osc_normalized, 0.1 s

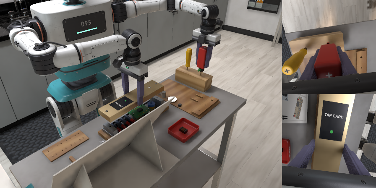R 430 20 124, -1 -1 -100, -100 -7 1, 74. L 447 463 138, -2 0 -100, 100 7 -2, 42. Base. Camera 1088 -489 696, -64 53 -55, 65 76 -2

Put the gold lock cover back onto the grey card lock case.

[0.006, 0.002, -0.052, 0.000, 0.000, 0.000, 0.00, 0.000, 0.000, 0.000, 0.000, 0.000, 0.000, 0.50, 0.000, 0.000, 0.000]
